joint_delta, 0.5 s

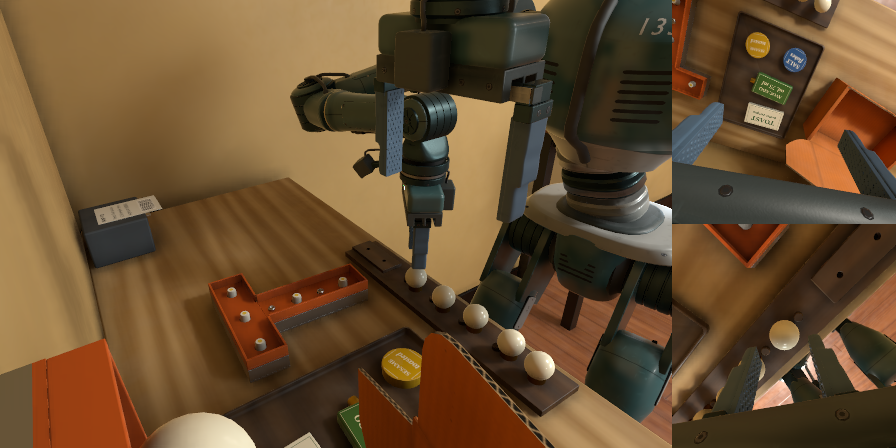R joints 68 39 -78 128 -105 99 129, 328 -116 81, 1 -1 -100, -68 -74 0, 46. L joints 114 16 -94 71 -69 99 -124, 509 62 307, 0 0 -100, 0 100 0, 110. Torso joints 405. Base. Camera 784 272 452, -54 -70 -48, -78 63 -4

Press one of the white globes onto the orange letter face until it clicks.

R464502471484446469485500 B500500500
